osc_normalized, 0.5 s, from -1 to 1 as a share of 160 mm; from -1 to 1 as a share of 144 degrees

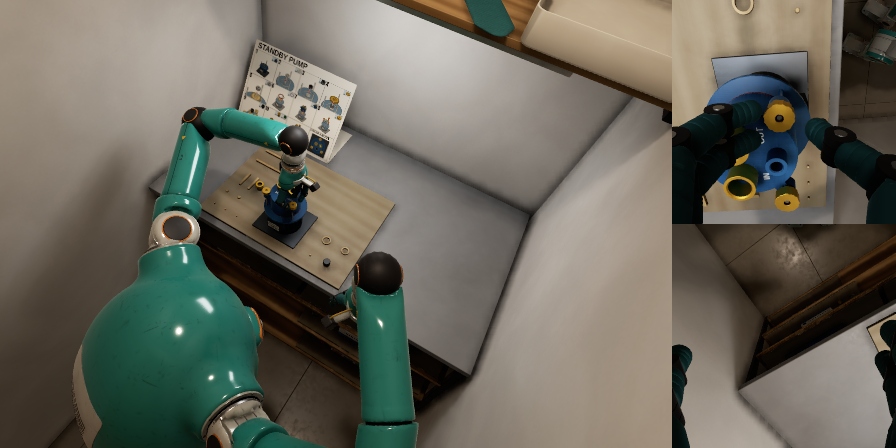R 325 -180 358, 0 0 -100, 0 100 0, 126, tips 0 -75 146, 12 74 147, -12 74 147. L 410 270 201, 0 0 -100, -92 -39 0, 30, tips 0 23 145, 12 -23 147, -12 -24 147. Base. Camera 72 -377 1145, 36 45 -82, 87 -49 11

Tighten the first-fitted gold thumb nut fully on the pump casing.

[0.000, 0.000, 0.000, 0.000, 0.000, 0.000, -1.00, 0.000, 0.000, 0.000, 0.000, 0.000, 0.000, 0.000, 0.000, 0.000, 0.039, 0.066, 0.056, 0.000, 0.000, 0.063, 0.53, 0.000, 0.000, 0.000, 0.000, 0.000, 0.000, 0.000, 0.000, 0.000, 0.000, 0.000, 0.000]
